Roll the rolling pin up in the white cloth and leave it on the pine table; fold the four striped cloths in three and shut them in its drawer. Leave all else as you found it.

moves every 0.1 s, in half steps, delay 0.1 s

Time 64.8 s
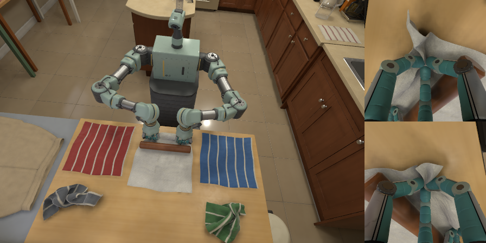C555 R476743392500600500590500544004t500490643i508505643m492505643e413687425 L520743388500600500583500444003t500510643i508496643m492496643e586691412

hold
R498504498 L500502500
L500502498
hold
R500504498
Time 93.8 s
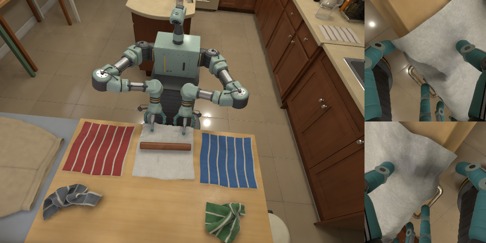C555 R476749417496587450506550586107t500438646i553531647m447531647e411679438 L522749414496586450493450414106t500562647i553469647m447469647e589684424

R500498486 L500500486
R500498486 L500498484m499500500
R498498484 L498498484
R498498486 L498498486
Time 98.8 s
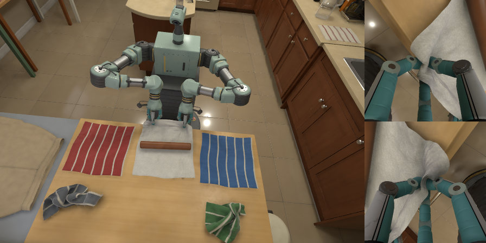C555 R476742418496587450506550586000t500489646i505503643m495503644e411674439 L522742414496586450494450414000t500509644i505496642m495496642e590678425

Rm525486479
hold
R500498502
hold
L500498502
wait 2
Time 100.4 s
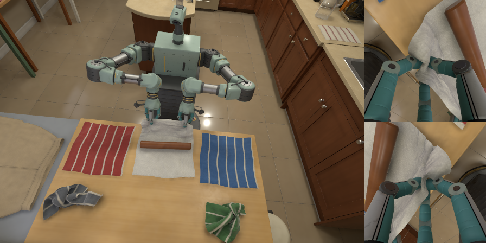C555 R474730411497591458507542590000t500489646i505503643m495503643e407668443 L522730407497591458493458410000t500509644i505496642m495495642e593673427

R496450445520500498500 L496448447520500498500
R497454441520500498500 L496454445520500498500
R497460439520500498500 L497462441522500498500
R495472437522500498500 L497474441522500498500
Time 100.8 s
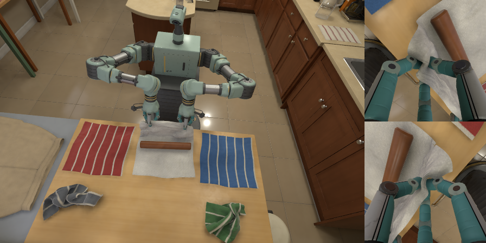C555 R474722401498595470507531595000t500489646i505503643m495503643e409664443 L521722398498595470493469405000t500509644i505496642m495496642e592668427

R493484435523500496500 L495484439522500498500
R493494433525500497500 L495494437524500499500
R493502433525500497500 L495500435524500499500
R494506431526500499500 L495506433526500499500
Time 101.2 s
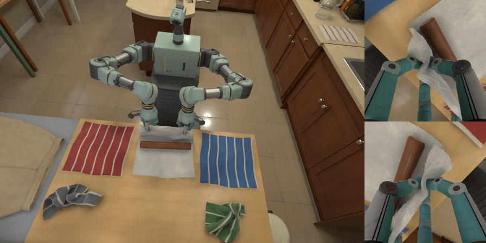C555 R473721392499598481507519598000t500489646i505503643m495502643e413664441 L520721390498598481493481402000t500509644i505496642m495496642e588667426

R494510431526500499500 L495510433526500499500
R495514433526500499500 L495512435527500497500m521513483
R495516437525500497500 L497518439525500497500
R495524441520500498500 L496524445520500498500
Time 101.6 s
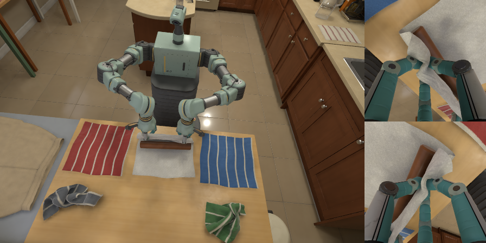C555 R472723381499600496507504600000t500489646i505503643m495502643e422665436 L520723379499600496492496400000t500509644i505496642m495496642e579668424

R494532445516500498500 L497534451516500498500
R496542449514500500500 L497542455514500500500
R495548453514500500500 L497548459514500498500
R497552459512500499500 L498550464512500499500
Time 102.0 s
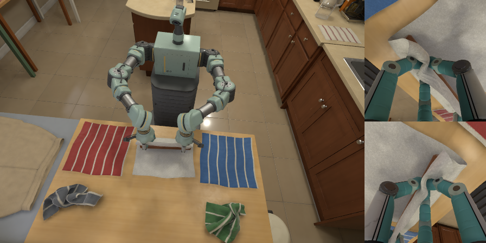C555 R471728373501600506507494600000t500489646i505503643m495502643e435669432 L519728371500600506492506400000t500509644i505497642m495496642e568671421

R496552463510500499500 L498550468510500499500
R497542473508500501500 L499544476508500499500
R498528486e634568493 L500538484506500499500
R500514498502500500500e603554499 L501524492
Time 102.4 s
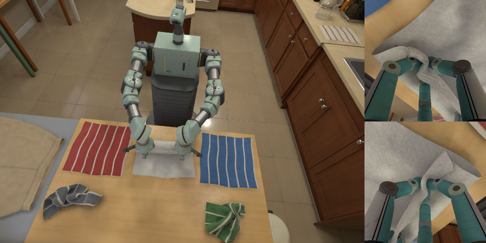C555 R471736366501599513507487599000t500489646i505503643m495502643e451677428 L519736366501599512492512401000t500509644i505497642m495496642e556677420

hold
R499498510
L499500506
hold
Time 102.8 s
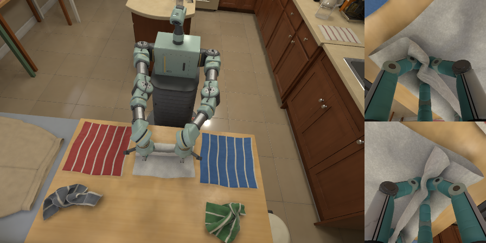C555 R471738365501599513507487599000t500489646i505503643m495502643e464684428 L519739364501599513492513401000t500509644i505497642m495496642e550680420

hold
hold
hold
hold
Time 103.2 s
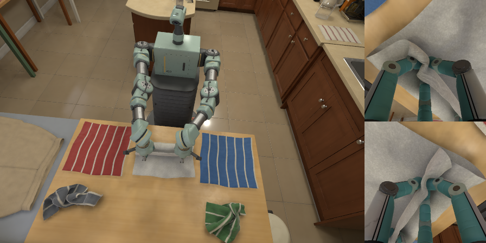C555 R471738365501599513507487599000t500489646i505503643m495502643e464684428 L519739364501599513492513401000t500509644i505497642m495496642e550680420

hold
hold
hold
hold
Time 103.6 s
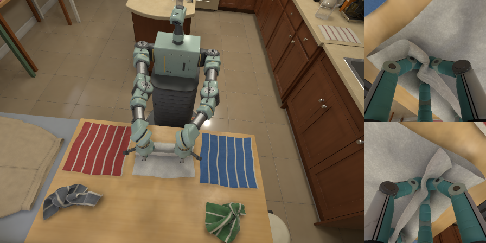C555 R471738365501599513507487599000t500489646i505503643m495502643e464684428 L518739364501599513492513401000t500509644i505497642m495496642e550680420

hold
Rt500518488i481489485m520489484 Lt500485491i484509488m516510488
Rt500503496i497499496m503499496e480496498 Lt500499498i499501498m501502498
Rt500489500i513508502m487508502 Lt500513502i513493504m486493504
Rt500486501i518511504m483511504 Lt500517502i517490505m482491505
Rt500485502i518511504m482511504 Lt500516503i517490505m483490505
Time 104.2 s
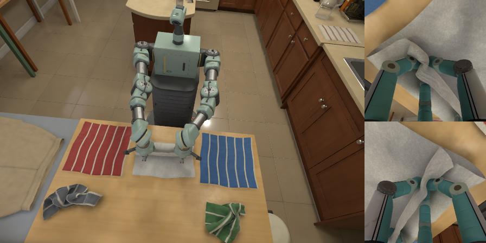C555 R471738365501599513507487599003t500487644i507503642m493503643e462683428 L519739364501599513492513401003t500512644i507496642m493496642e550680420

Rt500493501i510506502m490506502 Lt500507501i509494502m491495502
Ri503502501m497502501
hold
Rt500501500i499499500m502499499e492500499 Li500501500
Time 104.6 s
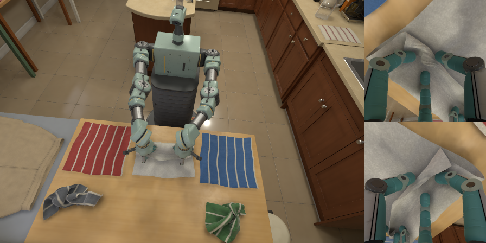C555 R471738365501599513507487599037t500474646i523513646m477513647e461682428 L519739364501599513492513401036t500526647i523487646m478487646e550680420

R498498514t500505499i494497498m507496498
Rt500507498i492496497m508495497
R498498514t500505499i495497498m505497498
Rt500497501i504502501m496502501
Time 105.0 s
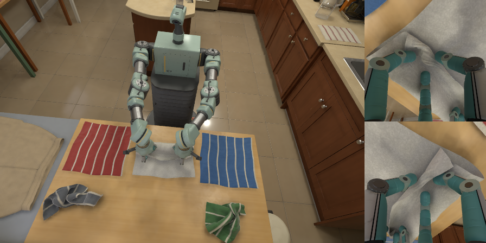C555 R471738365501599513507487599024t500479645i517510645m483510645e458681428 L518739364501599513492513401036t500526647i523488646m477487646e550680420

Rt500495502i506503502m494504502 Li500499500m500499500
R499498512
Rm497502501
Rt500499500i502501501
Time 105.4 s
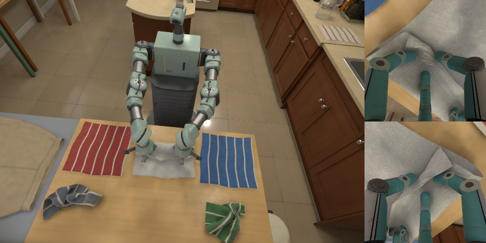C555 R471738366501599513507487599033t500475647i521512646m479512646e456680428 L519739364501599513492513401036t500526647i522487646m478487646e550680420

Ri502501501
Lm500499501
Ri501501501 Lm500500501
hold
Ri501501500
R497498508496500502500i501501500 L501498506498500500500m500500499
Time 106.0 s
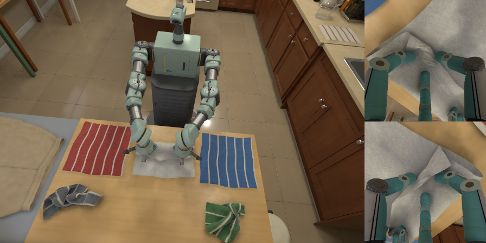C555 R471738366501599513507487599036t500474647i523513647m478513647e456680428 L518739364501599513492513401036t500526647i522487646m478487647e550680420

R497498506492500501500 L502498502492500501500
R498498500484500502500 L502498498484500502500
R496498496476500501500i500501500 L501498492476500501500
R499498490470500501500i499500500 L499498488470500503500
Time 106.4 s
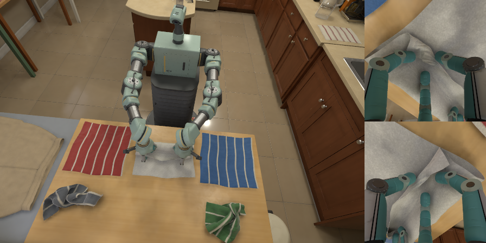C555 R471738365500600509507491599036t500474647i523513647m478513647e450679428 L519739363501600509492509401036t500526647i522487646m478487646e553679420

R499496488466500500500e430488510 L500498486468500502500
R500498484466500502500 L498498484465500504500
R500498484466500502500 L500498482465500504500
R500498482466500502500 L498498480465500504500
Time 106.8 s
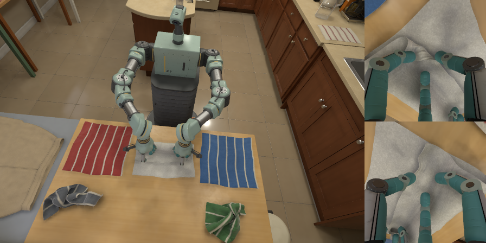C555 R470738362499600491507509599036t500474647i522513647m478513647e438676430 L518739360500600492492492401036t500526647i522487646m478487646e563679420

R498496478466500502500 L498498478467500504500
R497498475466500502500 L497500475467500504500
R497498472466500502500 L497498472467500504500
R497500470468500502500 L497500472466500502500
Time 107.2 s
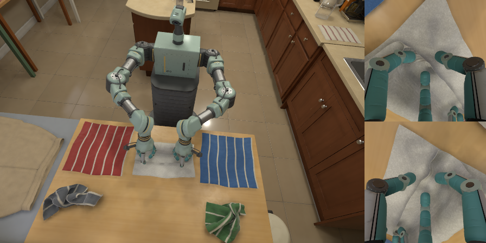C555 R470738357497596471507529595036t500474647i522513647m478513647e430676431 L518739355498596472493472404036t500526647i522487646m478487646e571680420

R499500470468500502500 L497500472466500502500
R499498476468500502500 L499500476466500502500
R500498484468500502500 L500498484468500502500
R500486496468500500500 L499486494470500503500
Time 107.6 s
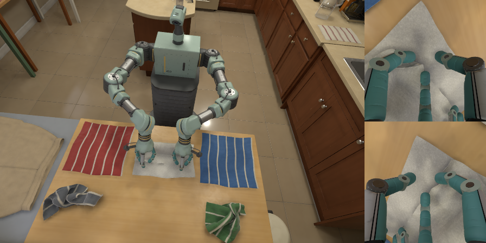C555 R470738352496590457506544590036t500474647i522513647m478513647e427677432 L518740350497590457493457410036t500526647i522487646m478487646e574682420

R504472504472500501500 L498470504472500503500
R509448513474500501500 L497448512473500503500
R512428521476500501500 L496428518475500503500
R511422523478500502500 L496422522480500502500
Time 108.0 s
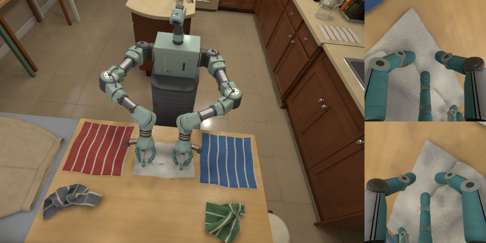C555 R471732352496581442506558581036t500474647i522513647m478513647e421675434 L517734350496581442494442419036t500526647i522487646m478487646e580680422

R511428525482500502500 L496428522484500502500
R506448519 L496448518488500501500
hold
R501488506498500500500
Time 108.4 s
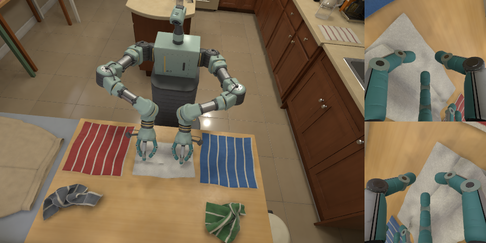C555 R472723355495576436506565576036t500474647i522513647m478513647e419670436 L516725353495577436494436423036t500526647i522487646m478487646e582676423

hold
hold
hold
hold
hold
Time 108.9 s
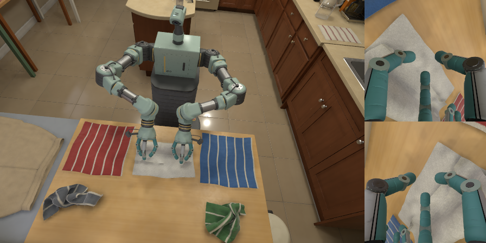C555 R472723355495576435506565576036t500474647i522513647m478513647e419669436 L517724353495576436494435424036t500526647i522487646m478487646e582675423

Lt500494501i499501501m500500502
Lt500480501i497500505m502502505
Lt500460495i493501508m505504508
Lt500451486i493500507m505504507
Lt500460483i492502504m507504504
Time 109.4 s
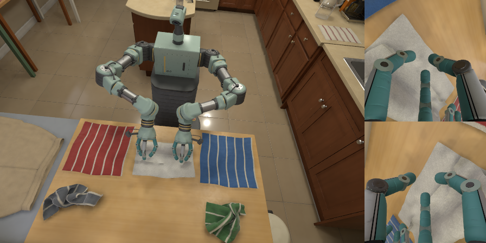C555 R472723355495576435506565576036t500474647i522513647m478513647e419669436 L517724353495576436494435424018t500499647i520486653m478488653e582675423

hold
Lt500490492i495502500
hold
hold
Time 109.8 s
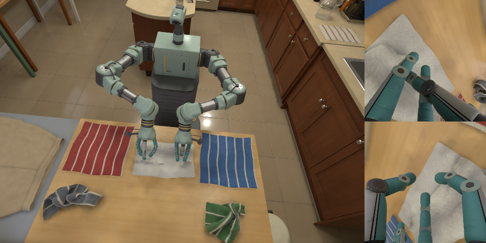C555 R472723355495576435506565576036t500474647i522513647m478513647e419669436 L517724353495576436494435424030t500467631i514488656m484491656e582675423

Rt500505501i499500501m500500501
Rt500521501i498500504m503498504
Rt500540495i495500507m500499508
Rt500550485i491499507m507495507
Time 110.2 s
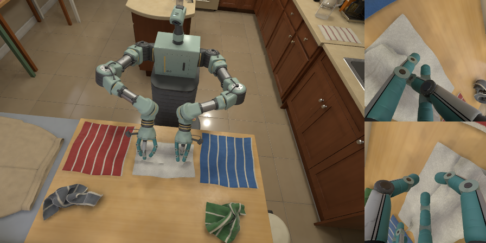C555 R472723355495576435506565576023t500493648i522514651m478513651e419669436 L517724353495576436494435424029t500466630i512488655m485492656e582675423

Rt500538484
Rm506496501
Rt500506496i495498500m504497500
Rt500505496i498499500
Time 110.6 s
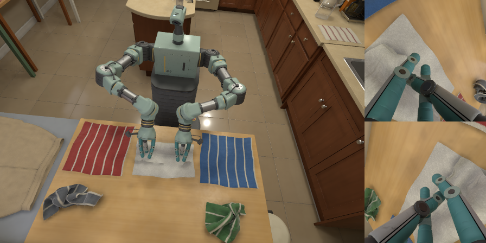C555 R472723355495576435506565576030t500530633i514513655m483509655e419669436 L517724353495576436494435424029t500466630i512488655m485492656e582675423

hold
Lt500508507i505497501m495497501
Rt500501499 Lt500536522i522489502m479488502
Lt500568526i542479498m464479499
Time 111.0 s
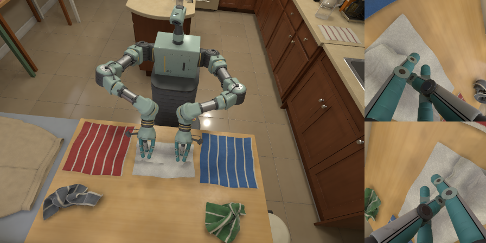C555 R472723355495576435506565576030t500534630i513512656m484508655e419669436 L517724353495576436494435424030t500471634i515487656m483491656e582675423

Lt500591514i551475492m457474494
Lt500581497i537482491m462477490
Li524488491m474485491
Lt500524492
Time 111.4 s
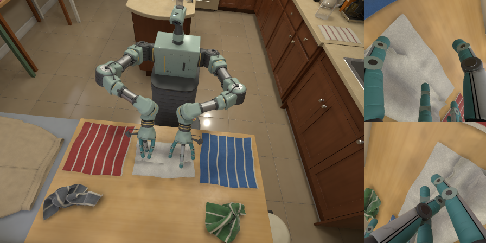C555 R472723355495576435506565576030t500534630i513512656m485508655e419669436 L517724353495576436494435424125t500568652i563463651m438464651e582675423

Lm494497497
hold
Rt500491507i505502501m495503501
Rt500464522i522511502m479513502
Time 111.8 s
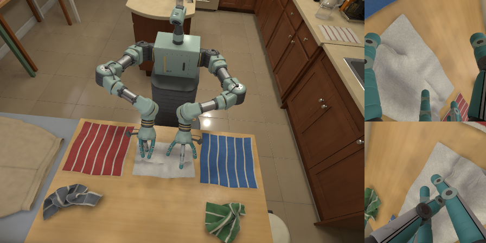C555 R472723355495576435506565576030t500534630i513512656m484508655e419669436 L517724353495576436494435424142t500582647i571459647m429459647e582675423

Rt500432526i541520498m460524498
Rt500409514i548524493m452529492
Rt500418497m465521491
Rt500445491i525512491m477513491
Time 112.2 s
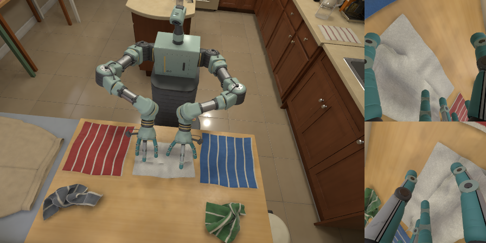C555 R472723355495576435506565576112t500445657i559535653m440535652e419669436 L517724353495576436494435424142t500582647i571459647m429459647e582675423

Rt500477493i512506494
Rt500490495
Rt500498497i501501498m499501499 Lt500498500i499501500m501501500
R502496502500502498500t500507497i493496499m508496499 L500496504500498502500t500490500i492505500m509505500
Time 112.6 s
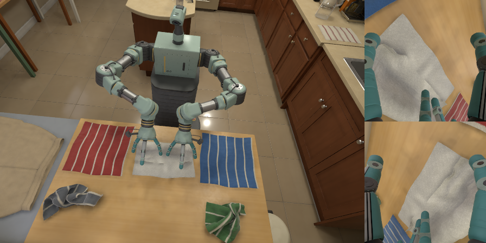C555 R472723355495576435506565576142t500419648i570540647m429540647e419669436 L517724353495576436494435424142t500582647i570459647m429459647e582675423

R502496504498506496500t500511499i490494500m510495500 L500496504500494504500t500488500i490506500m510506500
R502496504499510492500t500512500i490494500m509495500 L501494506501490508500t500489499i491505499m509505499
R501496506497514488500t500509500i491495500m509495500 L501494508501486512500t500493499i491505499m508504499
R501496508498516486500i491495500m509494500 L501494508500484516500t500494500i491505500m509505500
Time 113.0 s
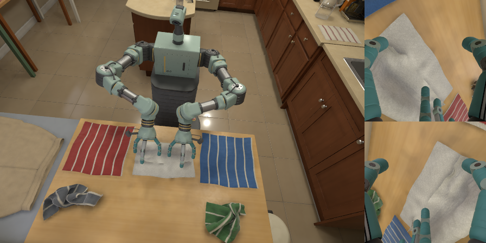C555 R472722355495576435511565575119t500433647i558534647m441534647e419670436 L517724353495576436500436424120t500568646i559466647m441466647e582675423

R503496508498518484500t500504500i491495500m509495500 L501494508500482516500t500495500i490506500m510505500
R503496508498520484500t500505500i491495500m509495500 L501494508500480516500t500494500i490506500m510506500
R503494508498520484500t500506500i491495500m510495500 L499494510500480516500t500493500i490506500m509505500
R503494508498520484500t500508500i490494500m510494500 L499494510500480518500t500492500i490506500m510506500
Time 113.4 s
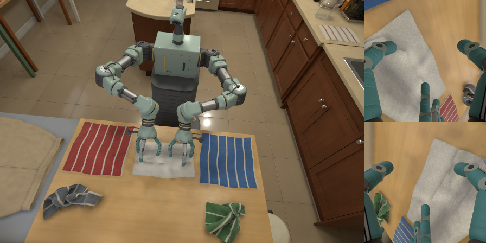C555 R473722356495576435523564573101t500438647i549528647m450529647e419671436 L517723354495576435511436424100t500562646i548472647m451472647e583676423

R503494508498520484500t500508500i490494500m510494500 L499496510500480518500t500492500i490506500m510506500
R503496508498520484500t500508500i490494500m510494500 L499494510502480518500t500492500i490506500m510506500
R503496508498520484500t500508500i490494500m510494500 L499494510500482516500t500492500i490506500m510506500
R503496508498518482500t500508500i489494500m511494500 L499494510500482516500t500492500i489506500m511506500
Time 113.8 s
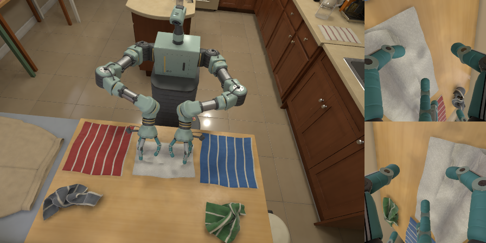C555 R473722357495575434537562569073t500449647i536521647m464521647e418672436 L516723355495576435527439426073t500551647i535480647m464479647e584677423

R501494508498518482500t500511500i489494500m511494500 L499494510500482516500t500488500i489506500m511506500
R501494508498518482500t500512500i489494500m511493500 L499494510500480516500t500488500i489506500m511506500
R501496508498520484500t500512500i489493500m511493500 L499494508500480516500t500488500i489506500m511507500
R503496508498520484500t500513500i495497500m507496500 L501494508500480518500t500488500i495503500m505503500
